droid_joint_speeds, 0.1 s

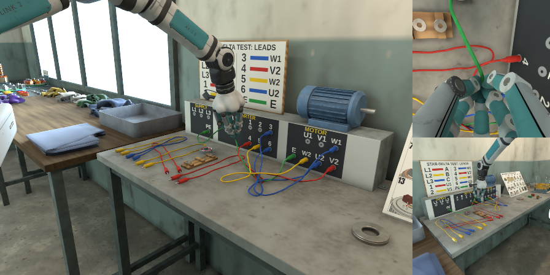R joints -13 56 67 3 41 47, 786 179 108, 27 9 -96, 79 -59 16, 2, tips 0 -10 148, 12 -4 147, 5 4 150, -5 8 151, -7 -3 150. Torso joints 701. Camera 290 -667 403, 40 86 -31, 91 -42 -1

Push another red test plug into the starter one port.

[0.01, 0.25, -0.10, 0.00, -0.25, 0.35, 0.99, 0.000, 0.000, 0.000, 0.000, 0.000, 0.000, 0.000, 0.000, 0.000, 0.000, 0.000, 0.000, 0.000, 0.000, 0.000, 0.001]
